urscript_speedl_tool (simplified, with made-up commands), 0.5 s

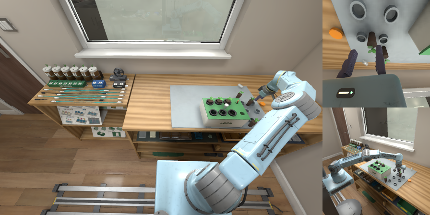R 672 587 553, -6 99 13, -94 -1 -33, 46. Base. Camera 698, 0 78 63, 100 0 0

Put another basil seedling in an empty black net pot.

speedl(in_tool([-0.021, 0.002, 0.025, 0.00, 0.00, 0.00]), a=5)
rq_move(91)
set_base([0.000, 0.000, 0.000])
